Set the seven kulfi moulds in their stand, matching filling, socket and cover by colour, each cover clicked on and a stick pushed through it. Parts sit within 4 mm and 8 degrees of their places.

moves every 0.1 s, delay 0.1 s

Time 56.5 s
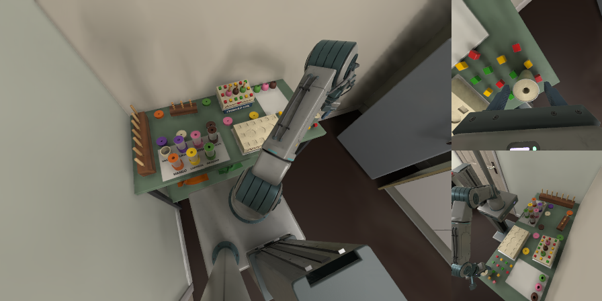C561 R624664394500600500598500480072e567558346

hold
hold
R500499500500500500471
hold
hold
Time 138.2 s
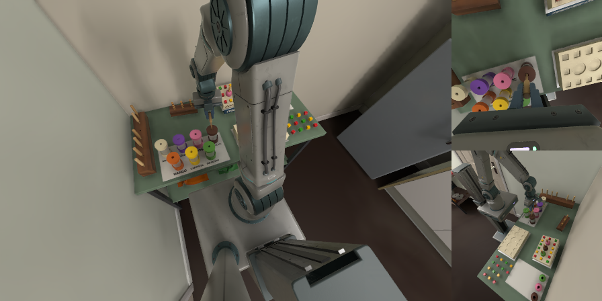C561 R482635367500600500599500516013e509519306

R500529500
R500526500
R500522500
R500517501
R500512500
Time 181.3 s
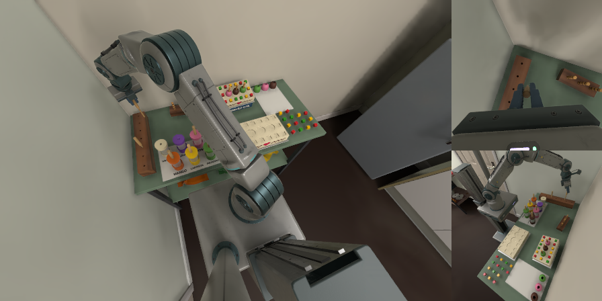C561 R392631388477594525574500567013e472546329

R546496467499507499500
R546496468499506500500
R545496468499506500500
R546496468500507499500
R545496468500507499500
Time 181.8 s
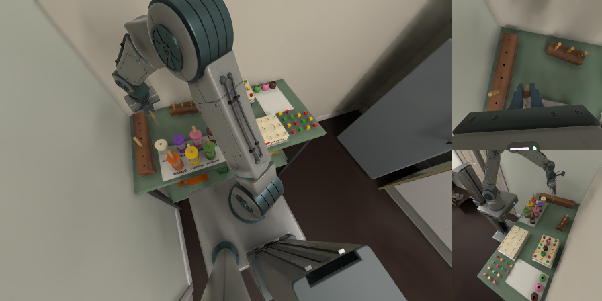C561 R416629370480594528582501558013e488528313

R543496469500506499500
R540496472499506499500
R529497479499504500500
R518499487500503500500
R509500495
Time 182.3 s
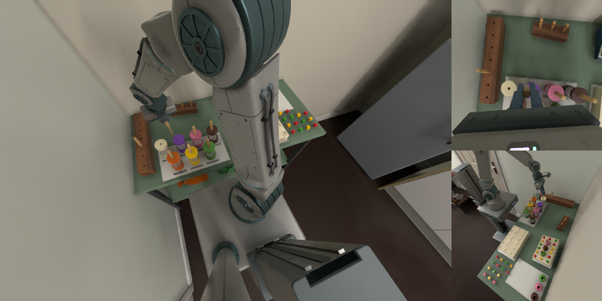C561 R435627357483594530587501549013e501519298

hold
hold
hold
hold
R507505496
R513511492
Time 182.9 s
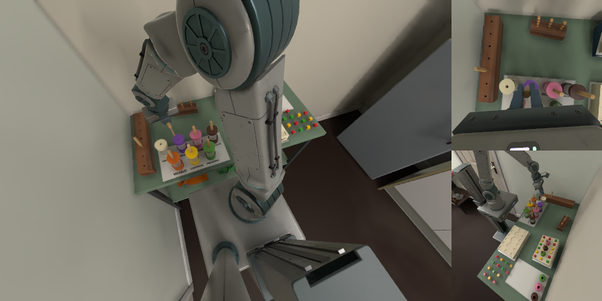C561 R437627356483594530588500548013e503518297

R511513494
R504513498
R500518500
R500522500
R500527499
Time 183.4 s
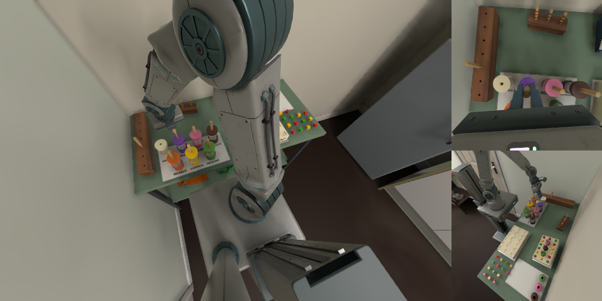C561 R440635354483594530588500548013e502519297

R500528499
R500526500
R500522500
R500517500499500500500
R499512501
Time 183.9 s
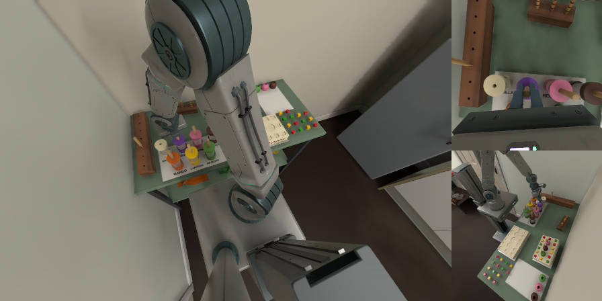C561 R440648354483594530588500548013e492523302

hold
hold
hold
R501504500
R501501499
hold
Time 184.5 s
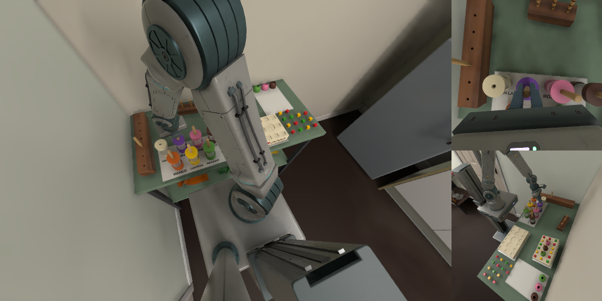C561 R440649354483594530588500548013e491523303

R500500499500500499517
hold
R500500500
hold
R501498501
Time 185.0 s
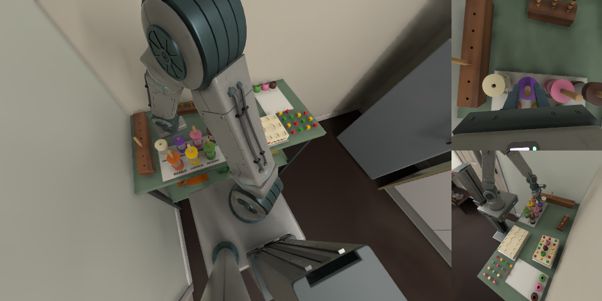C561 R440649353484594530588500548030e491523303

R500491500
R499481500499500500504
R498467499498501500500
R495457500497502499500
R482460498495503498500
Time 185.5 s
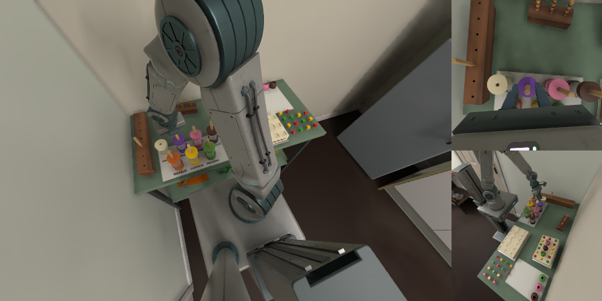C561 R440641353484594529588500548034e497521301

R467472497493503497500
R455487497492504496500
R451499497492504496500
R450507496493504497500
R450511496493504497500
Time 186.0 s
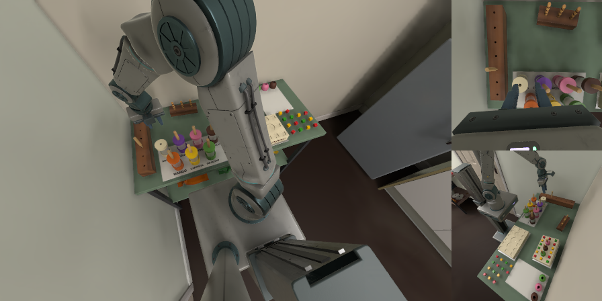C561 R423629352491598518591501542034e492523304

R451513496493504497500
R453516496492504497500
R458520496493504497500
R464522497494504498500
R477519497495503498500
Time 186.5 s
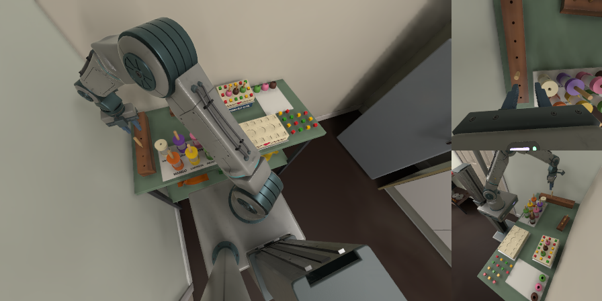C561 R398636350498600505594500535034e471539315

R489514498
R497508499499500500500
hold
hold
hold
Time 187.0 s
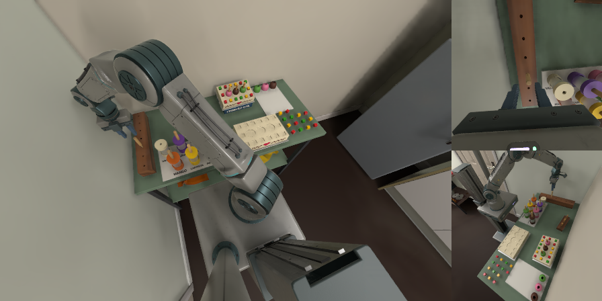C561 R391643349500600500595500533034e464546318

hold
R501510501
R501520500
R501528500
R501528500
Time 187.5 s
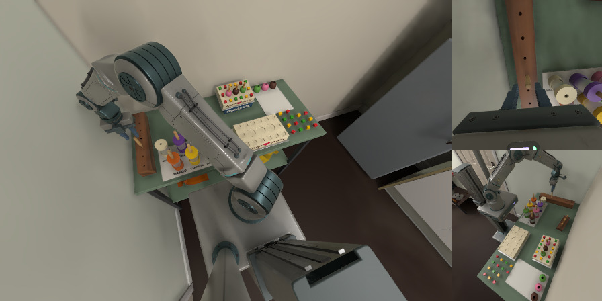C561 R391648349500600500595500533034e463548319

R502523500
R501514500
R500506500
R500502500
hold
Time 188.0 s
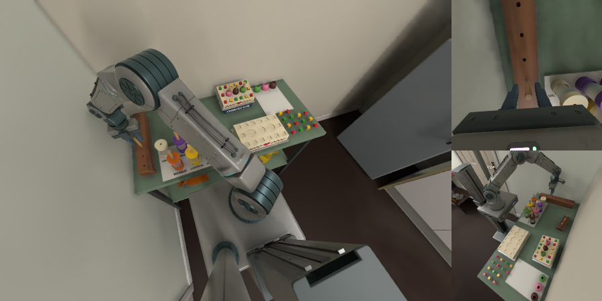C561 R392657349500600500595500533034e460551320

R501500500500500500474
hold
hold
hold
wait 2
R500490500
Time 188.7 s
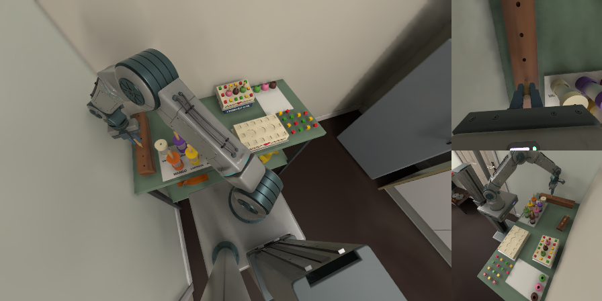C561 R392657349500600500595500533013e460551320

R500480500
R500468500
R502462500
R509460500
R520464499
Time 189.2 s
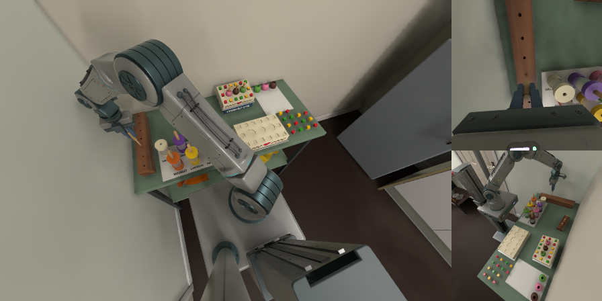C561 R392643349500600500594500533013e464546318

R532468498
R541472498
R544477498
R541482498
R530492498
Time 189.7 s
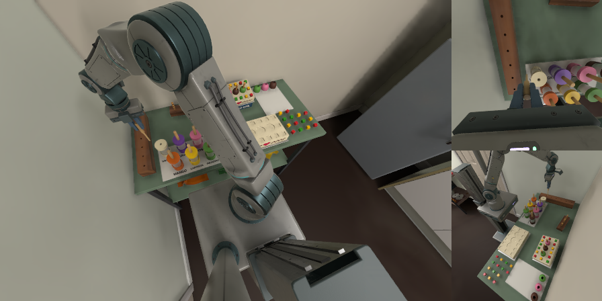C561 R411628348500600500594500533013e480532313

R518500499
R508503500
hold
hold
hold
hold
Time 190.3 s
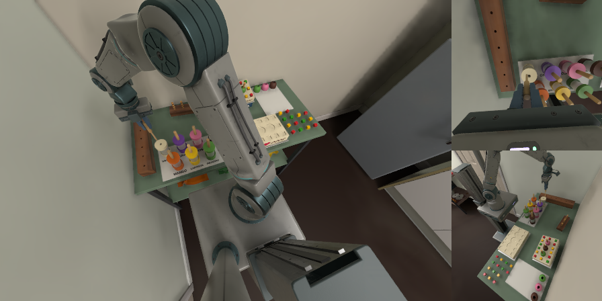C561 R418627348500600500594500533013e486528310

R506506495
R511513491
R509514493
R503514497
R500518500
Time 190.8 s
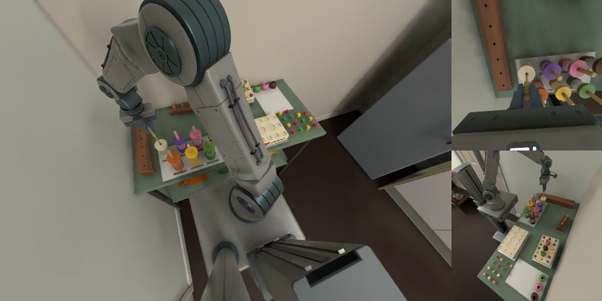C561 R421632345500600500594500533013e487527309

R500523500
R500527500
R500529500
R500527500
R500523500
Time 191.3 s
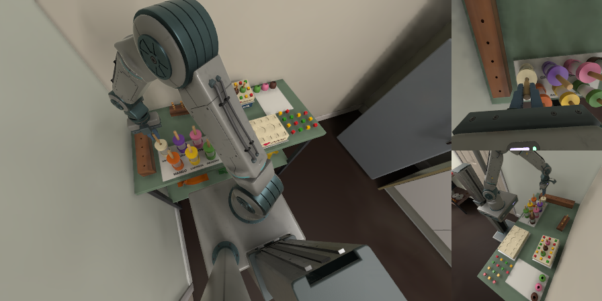C561 R421645345500600500594500533013e482531313

R500517500
R500512500
R500508500
hold
hold
R500505500
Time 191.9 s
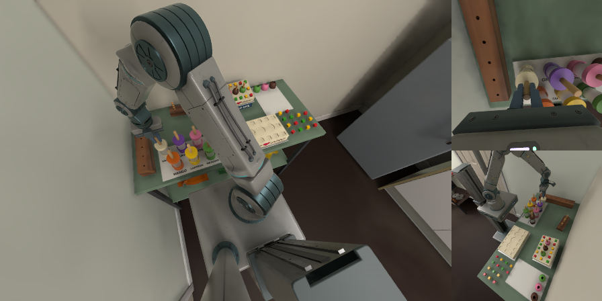C561 R420649346500600500595500533013e479533315

R500502500
R500501500
R500500500500501500517
hold
hold
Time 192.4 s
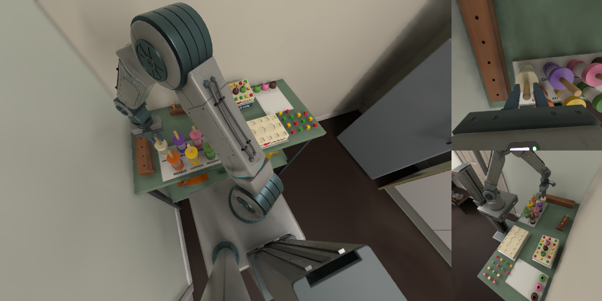C561 R421649345500600500595500532030e480533314

hold
R500498500
R500489500
R500477501500500501540
R501462501500500501540
R504452501500500500540
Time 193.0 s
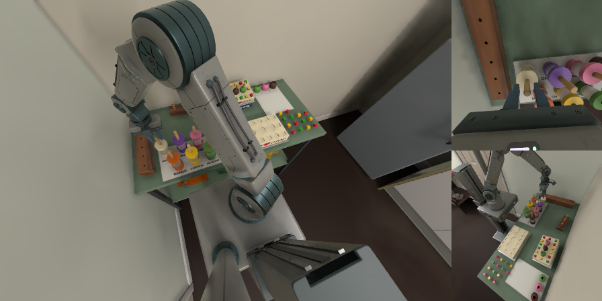C561 R421645345500600500595500532035e482531313

R512448505500500499540
R520450509500500500535
R527457512
R530464513
R524475511
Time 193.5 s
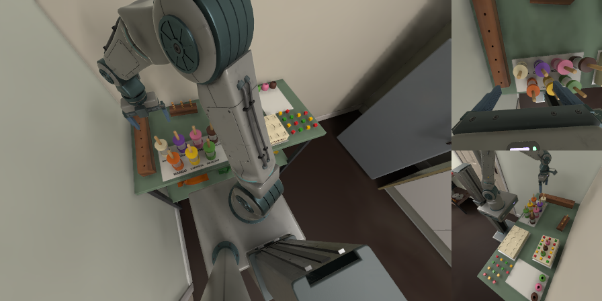C561 R428619349499600500595501532110e495522305

R515485507
R507494503
R503498501
hold
hold
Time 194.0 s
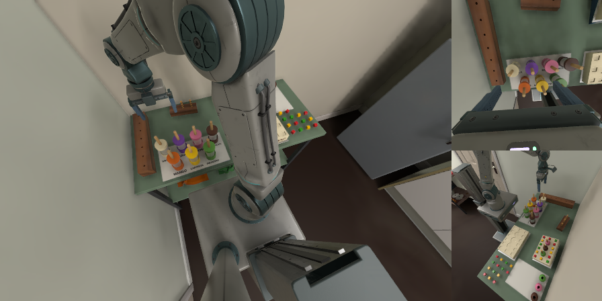C561 R436612352499600500595501532110e501520302

hold
hold
hold
hold
hold
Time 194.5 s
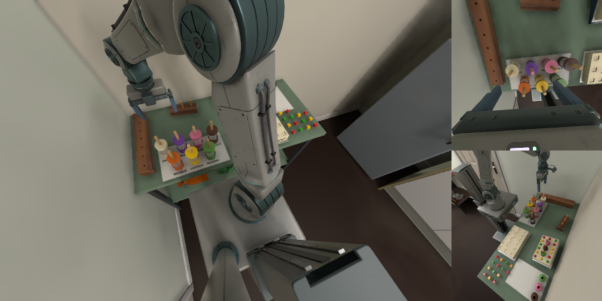C561 R436612352499600500595500532110e501520302

hold
hold
hold
hold
hold
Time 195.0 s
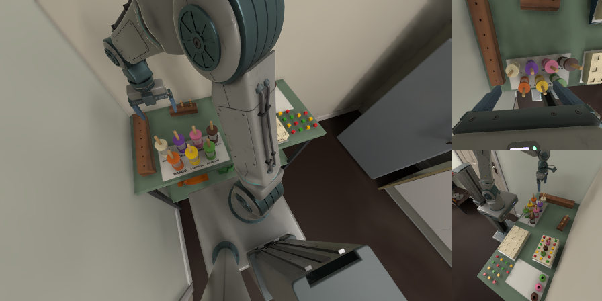C561 R436612352499600500595500532110e501520302

done
